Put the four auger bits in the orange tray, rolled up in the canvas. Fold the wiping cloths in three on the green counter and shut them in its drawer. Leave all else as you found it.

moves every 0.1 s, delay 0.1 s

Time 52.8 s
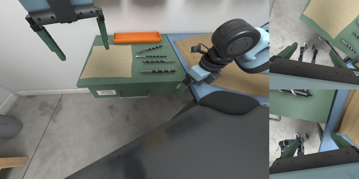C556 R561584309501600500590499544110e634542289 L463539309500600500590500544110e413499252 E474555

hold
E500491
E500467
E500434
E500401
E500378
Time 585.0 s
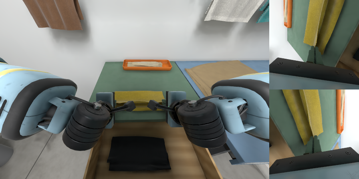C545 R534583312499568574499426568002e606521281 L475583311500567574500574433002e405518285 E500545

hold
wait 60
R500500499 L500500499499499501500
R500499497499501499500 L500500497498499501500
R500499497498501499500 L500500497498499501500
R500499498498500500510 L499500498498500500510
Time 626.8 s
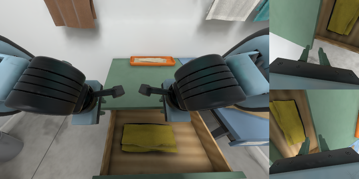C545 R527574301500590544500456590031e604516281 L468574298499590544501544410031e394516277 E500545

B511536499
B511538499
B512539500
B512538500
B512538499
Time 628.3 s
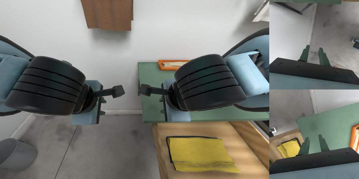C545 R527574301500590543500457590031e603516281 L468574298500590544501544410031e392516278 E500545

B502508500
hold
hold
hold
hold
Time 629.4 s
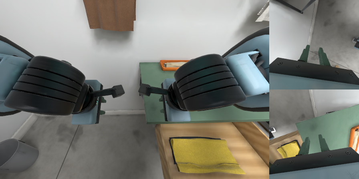C545 R527573302500589546500454589031e602515281 L468573299499589546500546411031e391516277 E500545

R490484521513500500500 L493485521513500500500
R490485521513500501500 L494485521513500500500
R491485522513500501500 L493485522513500500500
R491485522513500500500 L493485522513500500500
R490485521512500500500 L493485521512500500500e494498494
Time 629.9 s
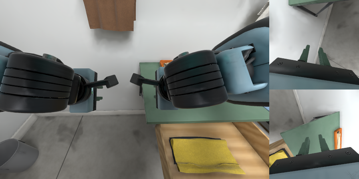C545 R521563315500574567500433574031e596512283 L464564312499574567500567426031e387516274 E500545

R490486521512500500500e490494502 L493486521512500500500e495498495
R491487522513499501500e491494501 L493486522513500500500
R491487522513499501500e491497502 L493486522513500500500
R490488521513500500500 L493487522513500500500
R490488521513500500500 L493487522513500500500
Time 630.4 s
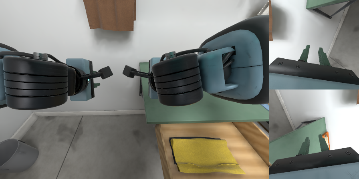C545 R516556327499557582499418557031e590510285 L460556324499557582500582443031e384516271 E500545

R490489522514500501500 L492488522514500499500
R491489522514500501500 L492488523514500499500
R490489522514500500500 L492487524514500500500
R490489522514500500500 L492487523514500500500e497504498
R490489523514500501500 L492488523514500500500
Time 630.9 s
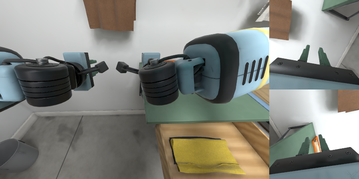C545 R511550339499534594499406534031e584511287 L456549336499534594500594466031e381520270 E500545

R490490523514500501500 L492488524515500500500
R490491522514500500500e486504505 L492489524514500500500
R490491522514500500500e485504505 L492489523514500500500
R490490522514500501500e485505505 L492489523514500500500
R491491522514500501500e486507505 L493489523514500500500
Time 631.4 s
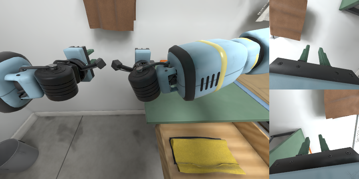C545 R507545350500511599499401511031e578514290 L452544348499511599500599489031e380524270 E500545

R492492522514500500500e487509505 L493490523514500500500
R492492521514499500500e486510505 L494491522514500500500
R492492521514499501500e484510505 L494491522514500500500
R493493521513500501500e486509504 L494492521513500500500
R493493521512500500500e484510504 L494492521512500500500
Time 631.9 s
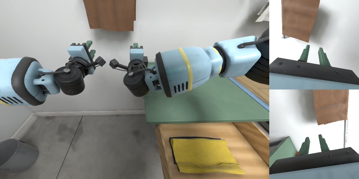C545 R502541362499485599500401485031e570518292 L448539360499485599500599515031e381530273 E500545

R493494521511500500500e485509503 L495493521511500500500
R493493521510500501500 L495492520511500500500
R494493520510500501500 L495493519510500500500
R495494520511500500500 L495492519510500499500e511505509
R495495520511500500500 L496493520511500499500
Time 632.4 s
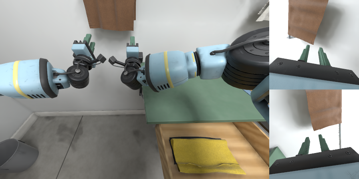C545 R498536375499463593500407463031e560525294 L445534372499463593499593537031e386534277 E500545

R495496520510500500500 L496494520511500500500
R495496520510500500500 L496496519510500500500
R496495518510500501500 L497495517510500500500
R497498511506500501500 L498497510506500500500
R499500503502500500500
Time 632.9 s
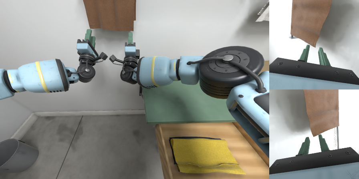C545 R496534384499447585500415447031e552533295 L443531381499447585500585553031e392539282 E500545

hold
hold
R501497509 L499498508
R502494517 L499495515
R502493519 L500494516e510497506
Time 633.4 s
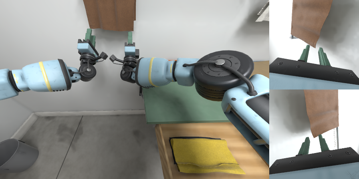C545 R496533386499445584500416445031e550534295 L443530383499446584500584554031e393539283 E500545

R501493517 L499494514e510496506
R501493513 L499493511500499500500e508496504
R500493509 L500493508
R501494506 L500494505
R500492504 L500493504
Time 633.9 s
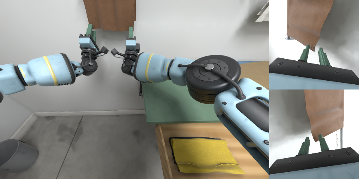C545 R497529395499445584500416445031e545536294 L442527391499446584499584554031e398537285 E500545

R500492503 L500493502
R500492502e502500500 L500493502
R500494501 L500493501
R500494501 L500494501
L500496500
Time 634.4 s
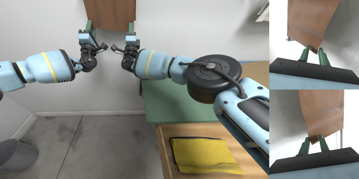C545 R497525396499446584500416446031e545536294 L442523392499446584499584554031e398536285 E500545

hold
hold
hold
R500500500
hold
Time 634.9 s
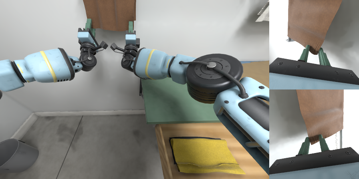C545 R497524396499446584500416446031e545535294 L442522392499446584499584554031e398536285 E500545

hold
hold
hold
R500500500500500500490 L500500500500500500490
hold
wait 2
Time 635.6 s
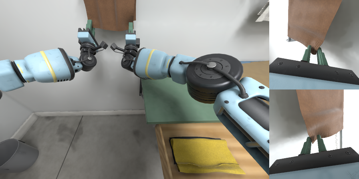C545 R497524396499446584500416446021e545535294 L442522392499446584499584554021e398536285 E500545

R500500500500500500489 L500500500500500500490
hold
hold
hold
hold
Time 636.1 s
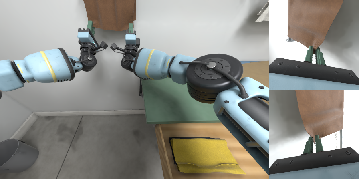C545 R497524396499446584500416446010e545535294 L442522392499446584499584554011e398536285 E500545

hold
hold
hold
hold
hold
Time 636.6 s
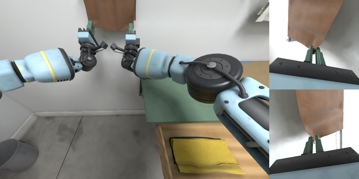C545 R497524396499446584500416446010e545535294 L442522392499446584499584554011e398536285 E500545

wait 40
R500500500500500500490 L500500500500500500494
L500500500500500500494
hold
hold
hold
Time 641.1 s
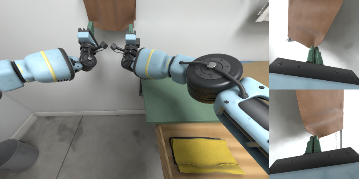C545 R497524396499446584500416446002e545535294 L442522392499446584499584554002e398536285 E500545

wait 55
L500500500500500500497
hold
hold
hold
hold
hold
R500496494 L500497496501500500500
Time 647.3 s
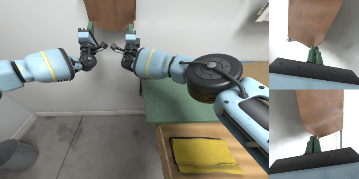C545 R497524396499446584500416446002e545535294 L442522392499446584499584554002e398536285 E500545

R501493489 L500494491
R502490486501500500500 L500492487
R501490484 L500491486501501500500
R501489483 L500491484e489493493
R500488482501500500500 L501491483e490491493
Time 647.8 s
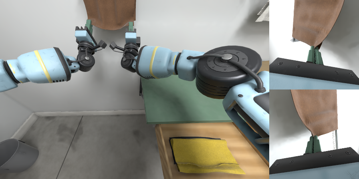C545 R497521390499445584500416445002e553529294 L442519386499445583500583555002e393534282 E500545

R501488481 L501490482501500500500e490493493
R501488480 L501489481e490495493
R501487478501500500500 L500488479501500500500e488494491
R501484475 L500485476e488491490
R501484473 L500485474501500500500
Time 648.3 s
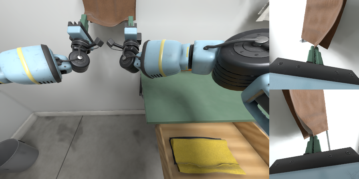C545 R497514378499444583501417444002e559521293 L443513376499444583500583556002e387530278 E500545

R502482472501500500500 L500483471
R502483470e513482494 L501484470
R502482469e510480493 L501483470501500500500e487491487
R501483469e509482493 L501483470e489490488
R502484471501500500500e508485494 L501484470501500500500e489492488
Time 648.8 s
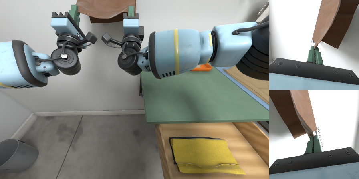C545 R498504362499443582501418443002e566511290 L443504360499443582500582557002e380525271 E500545

R502487472e508487494 L501488472e490494489
R502487473e509494497 L500488473e491494488
R502488472e510501499 L501489473e491495490
R502489473e511505501 L501489473e492496490
R502489474e509505501 L502491473e493497491
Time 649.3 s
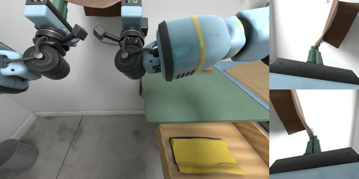C545 R499497347499443582501418443002e572509289 L444498345499443582500582557002e375522265 E500545

R503490475e507501500 L501491474e494496490
R503491475e506502500 L501493475e494495491
R502492475e504504501 L501493476
R502494477e503504501 L502495477
R503496478e502505502 L502495478e496503495
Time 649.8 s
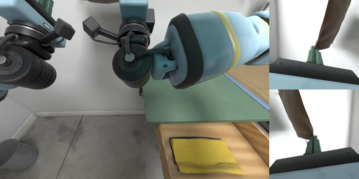C545 R500493333499443582501418443002e575510289 L444494331499443582500582557002e372520260 E500545

R503496479e502508503 L501496479e496507497
R502496480 L502497479501500500500
R502498480 L502498480
R503498482e500503501 L502498482
R502499489 L501499489
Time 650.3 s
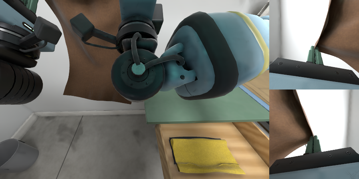C545 R501491323499443582501418443002e576512289 L446492321499442582500582558002e371522259 E500545

R501500497
L500500500
hold
hold
hold
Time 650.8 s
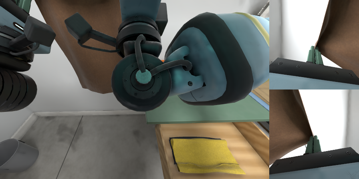C545 R501491320499443582501418443002e576513290 L446492318499442582500582558002e371522259 E500545

hold
hold
hold
hold
hold
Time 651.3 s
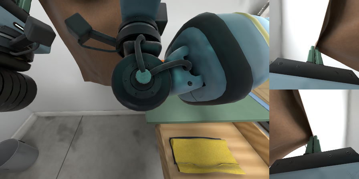C545 R501491320499443582501418443002e576513290 L446492318499442582500582558002e371522259 E500545

hold
hold
hold
hold
hold
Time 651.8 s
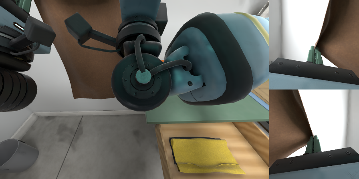C545 R501491320499443582501418443002e576513290 L446492318499442582500582558002e371522259 E500545

B500498500
B500495500
B500491500
B500487500
B499482500
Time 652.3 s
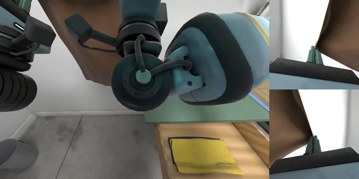C545 R501491320499443582501418443002e576513290 L446492318499442582500582558002e371522259 E500545

B499478500
B499475501
B500471501
R500500500 B500468500
B499466500
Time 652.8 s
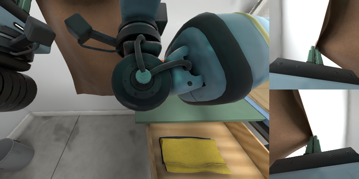C545 R501491320499443582501418443002e578513290 L446492318499442582500582558002e373522259 E500545

B499465501
B499464501
B499462500
B499462500
B500461501
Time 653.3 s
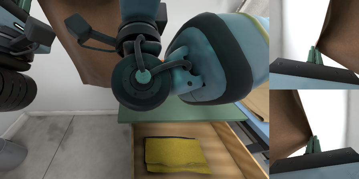C545 R501491320499443582501418443002e578513290 L446492318499442582500582558002e373522259 E500545

B500462501
B499464500
B499466500
B499468500
B499470501
